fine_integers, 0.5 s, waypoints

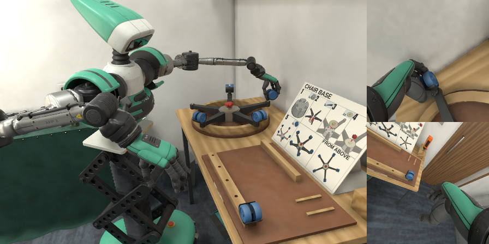R 386 -427 264, -1 0 -100, 97 26 -1, 49, tips 15 15 124, 21 79 125, 4 79 125, -13 80 122, -28 81 109. L 583 607 117, 5 -1 -100, -88 -47 -4, 44, tips 15 -19 124, 21 -78 125, 4 -77 125, -13 -78 122, -27 -86 110. Base. Camera 623 -867 637, -34 85 -41, 94 33 -9
38642,-42728,26350,-19014,-24859,137,4913,1517,1454,12433,2065,7850,12543,408,7884,12512,-1266,7956,12193,-2781,8113,10922,58294,60669,11689,-26828,16084,-765,4386,1497,-1863,12419,2142,-7782,12543,412,-7716,12483,-1278,-7822,12165,-2700,-8599,11013,0,0,0

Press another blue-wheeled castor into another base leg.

38651,-42748,26332,-19014,-24858,136,4952,1527,1470,12423,2062,7853,12541,411,7887,12508,-1264,7971,12195,-2780,8079,10919,58283,60634,9373,-26827,16084,-752,2906,1881,-6138,10758,2106,-5292,11936,399,-6462,12176,-1209,-7129,12026,-2764,-8787,10940,3,-3,-1
